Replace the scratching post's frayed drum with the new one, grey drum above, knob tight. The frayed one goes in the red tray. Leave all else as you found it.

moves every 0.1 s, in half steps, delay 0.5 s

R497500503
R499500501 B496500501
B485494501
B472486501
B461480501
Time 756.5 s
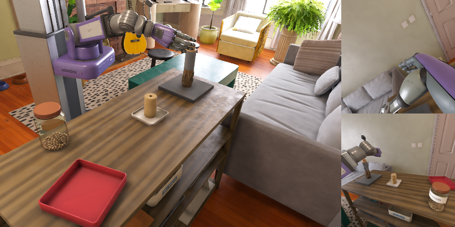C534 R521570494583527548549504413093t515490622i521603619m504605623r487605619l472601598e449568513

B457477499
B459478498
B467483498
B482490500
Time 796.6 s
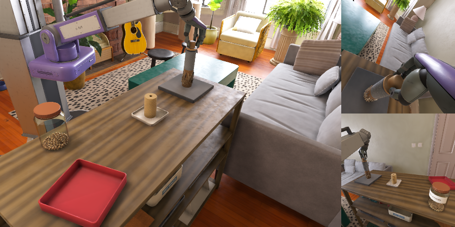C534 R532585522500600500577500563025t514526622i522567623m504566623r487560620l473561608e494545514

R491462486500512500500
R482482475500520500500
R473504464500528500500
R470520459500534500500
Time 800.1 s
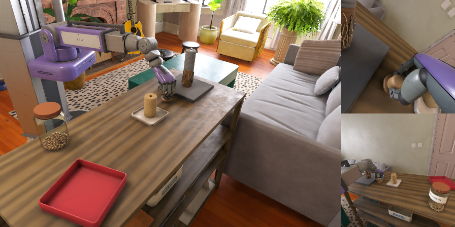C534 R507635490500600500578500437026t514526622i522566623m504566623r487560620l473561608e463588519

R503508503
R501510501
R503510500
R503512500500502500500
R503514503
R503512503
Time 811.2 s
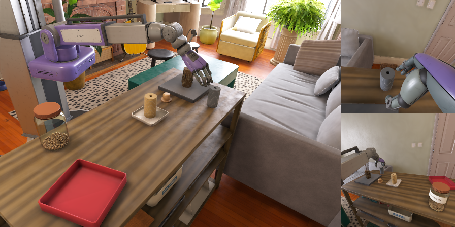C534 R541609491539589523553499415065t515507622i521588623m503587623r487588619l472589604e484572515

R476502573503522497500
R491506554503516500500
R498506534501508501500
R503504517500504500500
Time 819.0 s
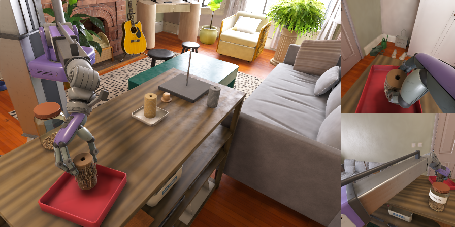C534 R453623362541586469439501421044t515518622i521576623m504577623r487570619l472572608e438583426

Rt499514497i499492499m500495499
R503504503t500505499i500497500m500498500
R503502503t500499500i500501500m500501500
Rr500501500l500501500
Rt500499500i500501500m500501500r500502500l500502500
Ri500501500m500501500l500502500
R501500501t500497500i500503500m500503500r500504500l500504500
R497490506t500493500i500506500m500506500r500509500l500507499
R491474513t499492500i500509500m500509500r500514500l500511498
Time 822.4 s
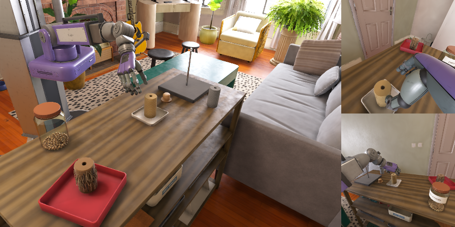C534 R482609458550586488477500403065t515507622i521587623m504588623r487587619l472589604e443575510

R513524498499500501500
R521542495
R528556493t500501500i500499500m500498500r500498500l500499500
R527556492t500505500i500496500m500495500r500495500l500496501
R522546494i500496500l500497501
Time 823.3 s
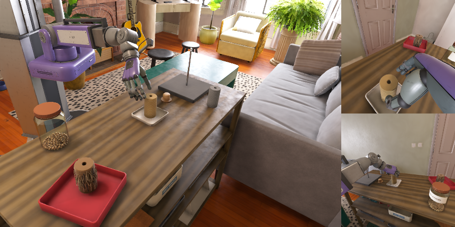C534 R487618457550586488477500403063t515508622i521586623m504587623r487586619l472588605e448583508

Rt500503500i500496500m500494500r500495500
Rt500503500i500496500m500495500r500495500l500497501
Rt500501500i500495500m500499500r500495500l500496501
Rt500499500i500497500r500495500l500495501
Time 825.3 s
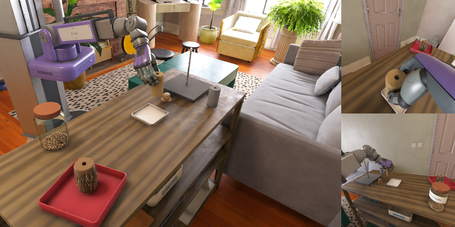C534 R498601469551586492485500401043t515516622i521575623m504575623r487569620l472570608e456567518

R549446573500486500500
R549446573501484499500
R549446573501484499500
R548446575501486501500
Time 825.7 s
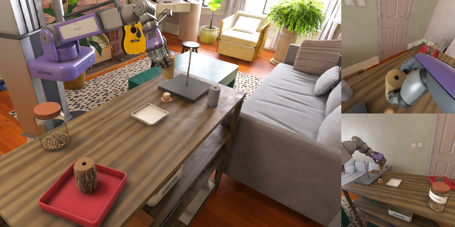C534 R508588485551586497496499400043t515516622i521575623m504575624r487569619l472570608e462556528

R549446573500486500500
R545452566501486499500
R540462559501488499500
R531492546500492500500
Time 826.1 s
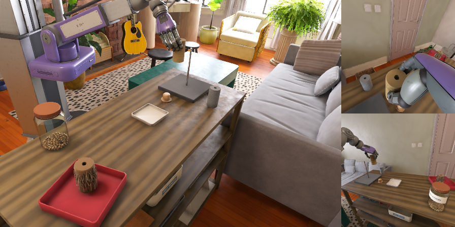C534 R518576501551586503507499400043t515516622i521575623m504575624r487569620l472570608e469546539

R521518530500494500500
R510530515
R506532505
R503522503
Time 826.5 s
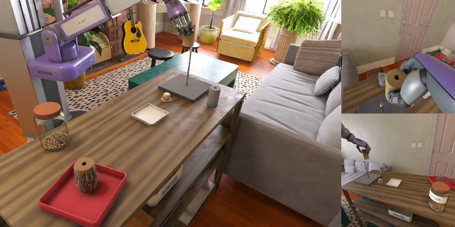C534 R528564516551586508517500401043t515516622i521575623m504575624r487569620l472570608e476536548

hold
hold
hold
R503504500t502518496
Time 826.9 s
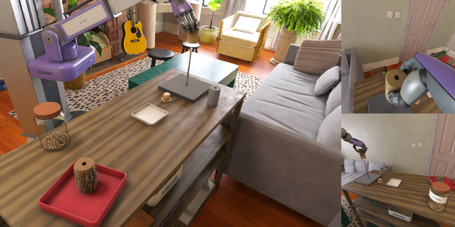C534 R531568521550586510520500402043t515516622i521575623m504575624r487569620l472570608e478540551

R503508500500500503500
R504512501
R504512501500500503500
R504514501500500503500
R501514501
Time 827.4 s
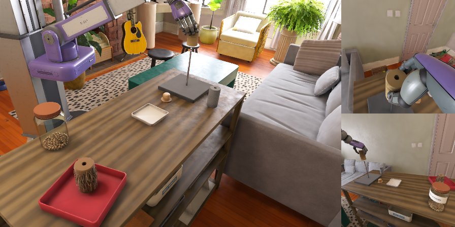C534 R531569521551586510520500402043t515516622i521575623m504575624r487569620l472570608e478540551

R501514501
R501514501
R504512501
R503512503
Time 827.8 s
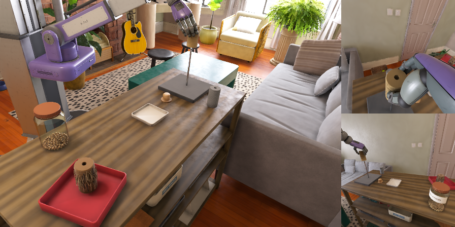C534 R531571521549587510520500402043t516516622i521575623m504575623r487569620l472570608e479542550

R503510503
R501510501
hold
hold
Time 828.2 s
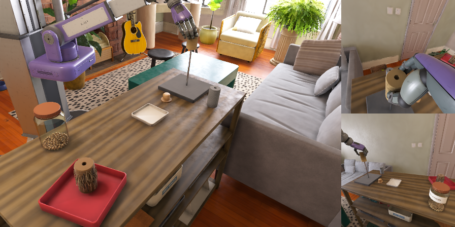C534 R531573521549587510520500402043t516516622i521575623m504575623r487569620l472570608e479544550

Ri499489498m501492497
hold
hold
R504516501
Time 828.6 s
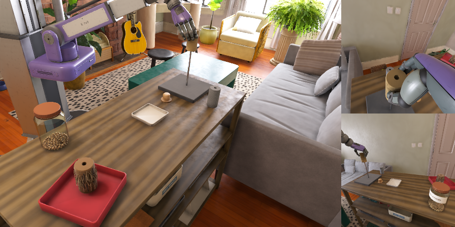C534 R531574521549587510520500402043t516516622i521575623m504575623r487569620l472570608e478545550

R504534501
R503554503
R501570501
R501580501
R501582501
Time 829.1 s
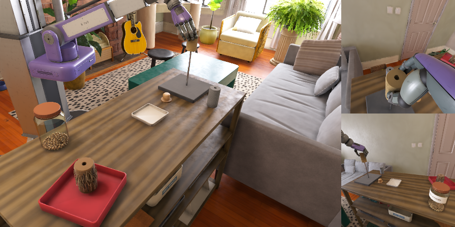C534 R531575521549587510520500402043t516516622i520575623m504574623r487569619l472570608e478546550

R501580501
R501582501
R503580503
R503578503
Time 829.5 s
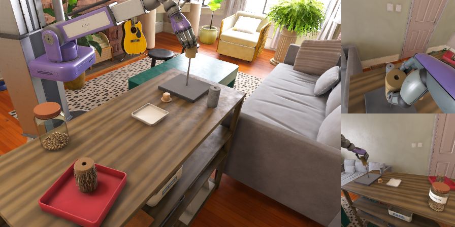C534 R531589521549587510520500402043t516516622i520575623m504574623r487569620l472570608e478558550

R501574501
R501566501
R501546501
R501526501
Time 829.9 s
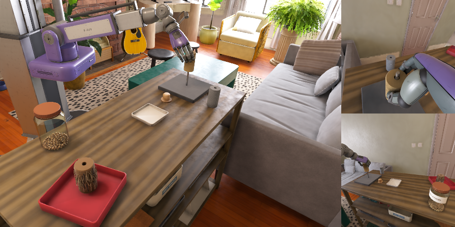C534 R531604521549587510521500402043t516516622i520575623m504574623r487569620l472570608e477572550

R501514501
hold
hold
Rt500514497i500493499m500495499
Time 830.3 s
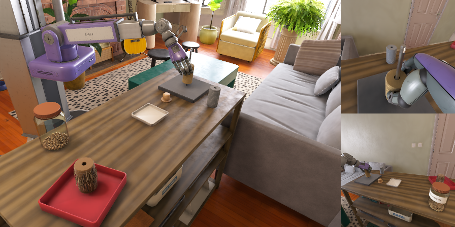C534 R531619521549587510520500402043t516516622i520575623m504574623r487569620l472570608e476583550

R501500501t500505500i500498500m500498500
Rt500499500i500501500m500501500
Rr500501500l500501500
Rm500501500r500502500l500502500
R501502501t500499500i500501500m500501500l500502500
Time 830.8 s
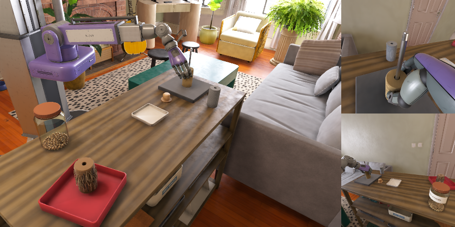C534 R531621521549587510520500402043t516516622i521575623m504574623r487569620l472570608e476584550

R497492500t500497500i500503500m500503500r500504500l500504500
R489476498t500493500i500508500m500508500r500508500l500508499
R476458494499498501500t500493500i500510500m500510500r500514500l500512498
R468446487t499496500i500507500r500514500l501510498
R476462473499494501500l500509498
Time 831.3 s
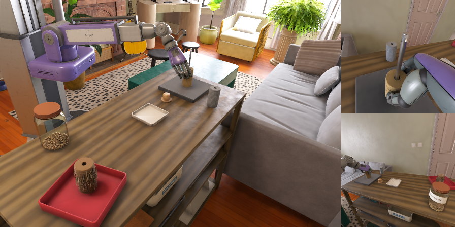C534 R531620521549587510520500402047t516514622i521577623m504576623r487570620l472572608e476584550

R490482458499488501500t500501500
R512496437499480504500t500501500
R530500421499474504500
R551504413499470504500
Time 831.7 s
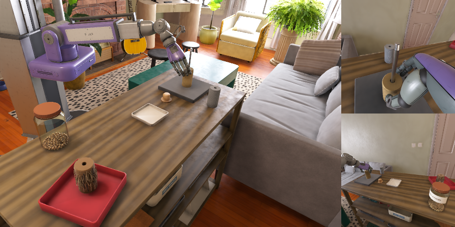C534 R527613520548587510521500402063t516507622i521585623m504585623r487581620l472582606e471576549

R568504415497468503500
R579502421496468504500
R582502426496470504500
R577504435497474503500
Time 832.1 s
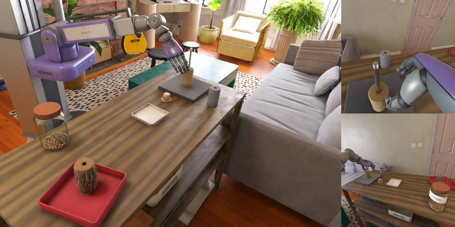C534 R526609509545588515532500405064t515508622i521587623m504587623r487588620l472588605e472573534

R566504447499478501500
R547504464499486501500
R532504478499492501500
R517504491
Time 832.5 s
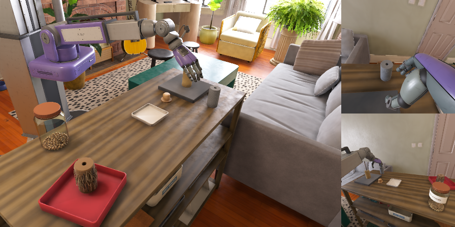C534 R540608491537590524554500416064t515508622i521587623m504587623r487588620l472588605e487571512

hold
hold
hold
hold
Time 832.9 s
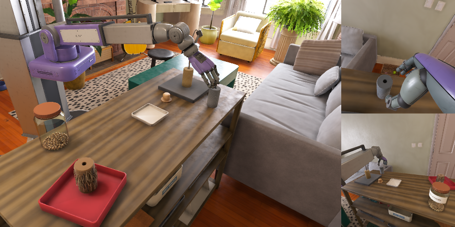C534 R553609480531591528566500425064t515508622i521587623m504587623r487588620l472588605e497570500

R503504503
hold
R503504503
hold
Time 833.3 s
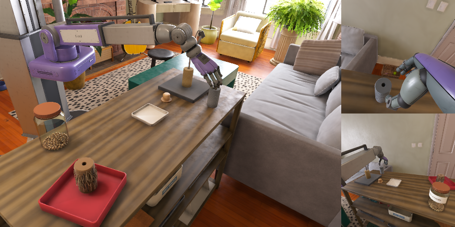C534 R553609480531591528566500425064t515508622i521587623m504587623r487588620l472588605e497570499

hold
R506514505
R510526510
R517546514500498500500
R522560518t500502500i500497500m500498500r500499500l500499500
R520558519t500505500i500494500m500495500r500496500l500496501
R518548516t500505500i500494500l500497501
R513536512i500494500m500495500r500495500l501500500
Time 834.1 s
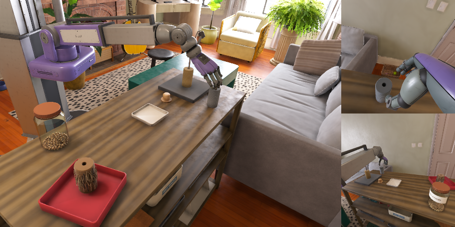C534 R554610480531591528566500425064t515508622i521587623m504587623r487588620l472588605e498572500

R510526507t500502500i500494500m500495500r500495500l500499500
Ri500494500m500495500r500495500l500497501
R503506503t500502500i500495500m500495500r500495500l500497501
Rt500503500i500495500m500495500r500495500l500499500
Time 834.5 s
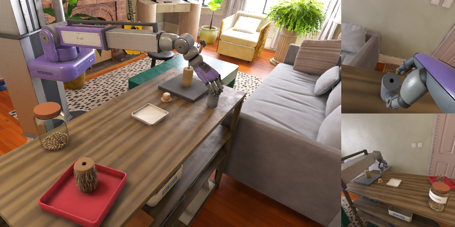C534 R558621484531591528567500426057t515511622i521583623m504584623r487585620l472586605e501582503

Rt500499500i500501500m500495500r500495500l500497501
Rm500495500r500494500l500496501
Rt500504499i500498500m500499500r500494500l500494501
Rt500513498i500493499m500499499l500493501
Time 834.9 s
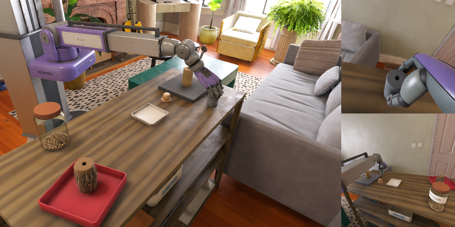C534 R559625485531591528567500426048t515513622i521576623m504578623r487580620l472584606e502585503

Rt501520496i500490499m500497499l500492501
R501502501t501519496i500490499m500494498
R501490501t501519496i500489498m500493498r500499500l500496500
R502472504m500492498
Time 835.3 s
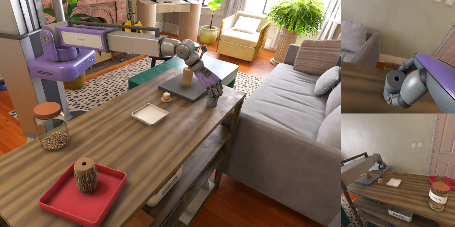C534 R559625485531591528567500426047t515512622i521576623m504573623r487573620l472580607e502585503

R496446510500504500500r500499500
R488424519500506500500i499489499
R479412532500510500500
R472412542500514500500
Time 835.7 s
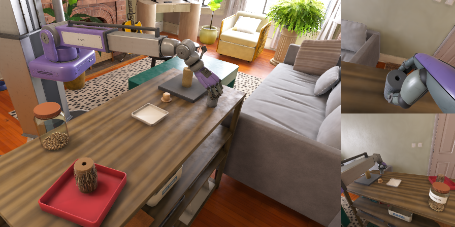C534 R559625485531591528567500426044t515516622i521575623m504575623r487570620l472572608e502584503

R469414548500516500500
R468414549500518500500
R468414549500518500500
R466414551500516500500
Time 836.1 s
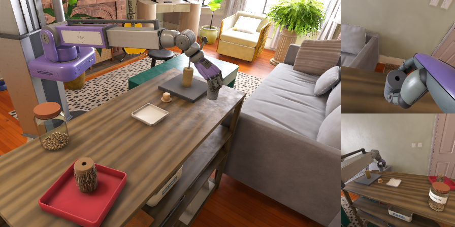C534 R557611488532591527564500423043t515516622i521574623m504574623r487569620l472570608e499570508

R466418551500516503500
R465420552500516503500
R462422558500516500500
R458430560500516500500
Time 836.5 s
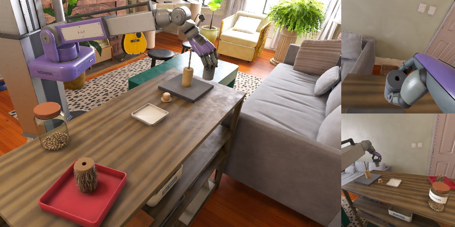C534 R549591497536590523554500416043t515516622i521574623m504574623r487569620l472570608e493554522

R461446557501514501500
R471466549501510501500
R481500535500506503500
R490528523499504501500
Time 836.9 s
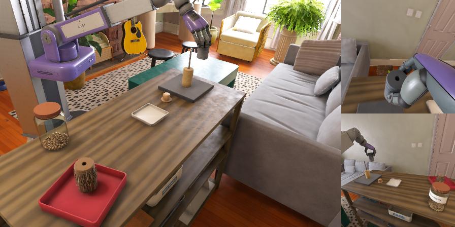C534 R541572508538591518543500410043t515516622i521574623m504574623r487569620l472570608e487538535

R495540512500502500500
R500536506
R503522503
hold
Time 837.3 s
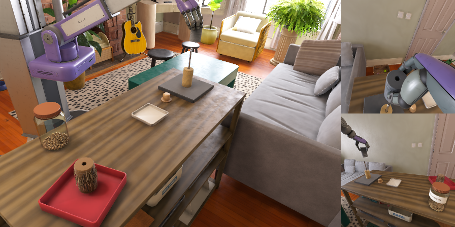C534 R532562520540591514533500406043t515516622i521574623m504574623r487569620l472570608e481532546

hold
R503504500
R503508503
R504510504
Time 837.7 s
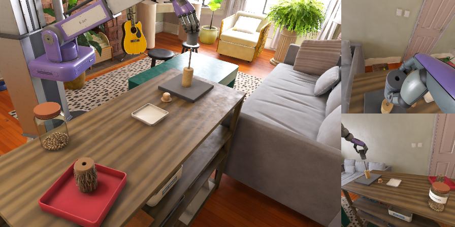C534 R531568521540591513532500405043t515516622i521574623m504574623r487569620l472570608e480537548

R504512504
R504514504
R503514503
R503514503
R501514501
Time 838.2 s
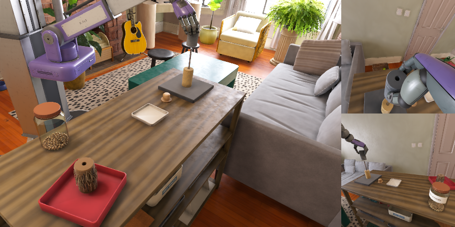C534 R531569521540591514532500405043t515516622i521574623m504574623r487569620l472570608e480538548

R503514503
R504514501
R504512501
R501510501
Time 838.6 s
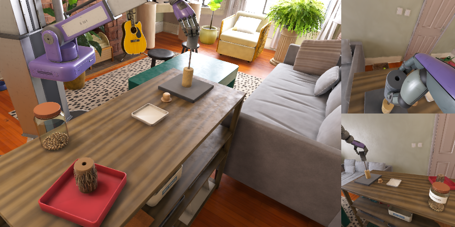C534 R532571521540591514532500405043t515516622i521574623m504574623r487569620l472570608e480540548

R501508501
R501506501
hold
hold
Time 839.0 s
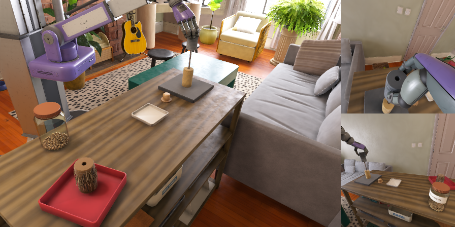C534 R532573521540591514532500405043t515516622i521574623m504574623r487569620l472570608e480542548

R503518503
R503538503
R503560500
R503576500
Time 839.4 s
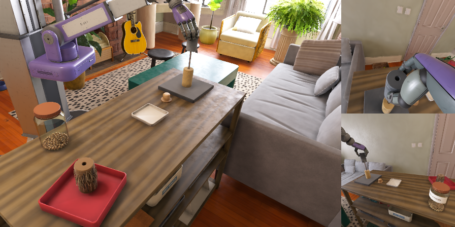C534 R532574521540591514532500405043t515516622i521574623m504574623r487569620l472570608e480543548

R501582501
R501576501
R501554501
R501532501
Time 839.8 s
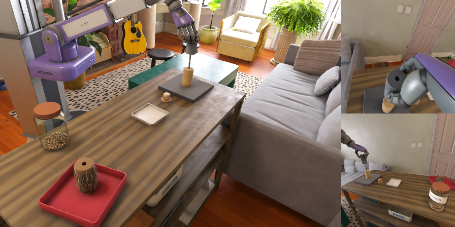C534 R532581521540591514532500405043t515516622i521574623m504574623r487569620l472570608e480549548

R503516503
hold
hold
R503504503t501509498i500494499m500497499
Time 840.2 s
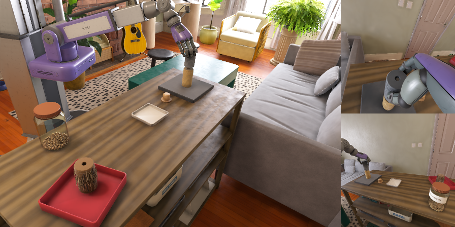C534 R532596521540591514532500405043t515516622i521574623m504574623r487569620l472570608e478562548

Rt500499500i500501500m500500501
Rm500501500r500501500l500501500
hold
Rt500499500i500501500m500501499r500502500l500502500
R501500501t500499500m500501500r500502500l500502500
R497492500t500495500i500505500m500505500r500506500l500504500
R491480497t500493500i500509500m500509500r500511500l500510499
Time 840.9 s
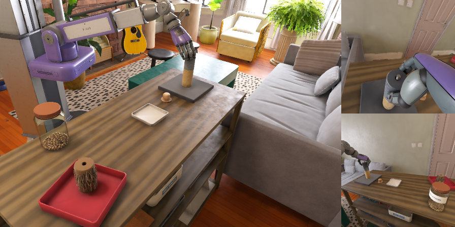C534 R532597521540591514532500405047t515514622i521576623m504576623r487569620l472571608e478563548

R483462492i500509500m500510500r500515500l500513497
R476452488499498501500t500503500i500498500m500498500r500503500l500505499
R475472482497494506500i500496500
R478500477495490509500t500506500i500497500m500495500
R479530470492484512500t500506500i500498500m500498500
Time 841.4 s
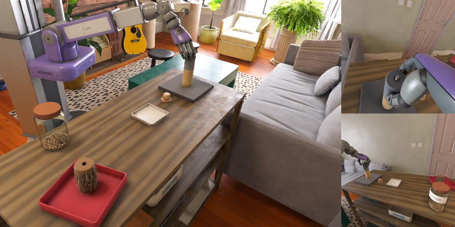C534 R530595521540591514532500405056t515510622i521582623m504581623r487576620l472576607e477561548

R476552461489478515500t500502500i500501500
R474564454489476517500t500507499i500498500m500498500
R471568451488474519500t499500500i500499500m500499500
R471570451488472519500t499500500i500498500
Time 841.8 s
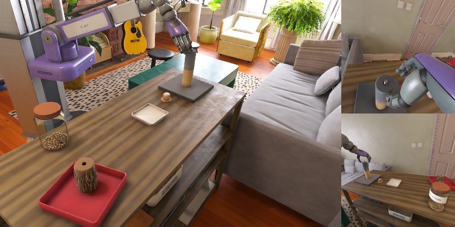C534 R525589517536592513537499407053t515512622i521581623m504580623r487579620l472581606e473555544

R471568451486472517500t500504500m500498500
R471568451486474517500t500499500i500501500m500501500l500502500
R470568453488474519500t500499500i500502500m500501500l500499500
R475558460489478517500i500499500l500499500
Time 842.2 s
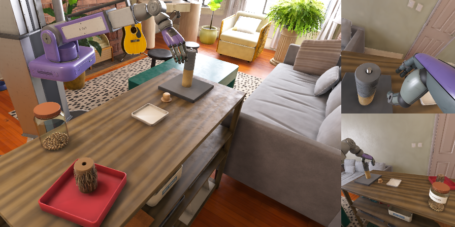C534 R518601507523597511553497415046t515518622i521580623m504578623r487579620l472581606e469563534

R480548468491482513500
R488534478492488509500
R494524486495492506500
hold
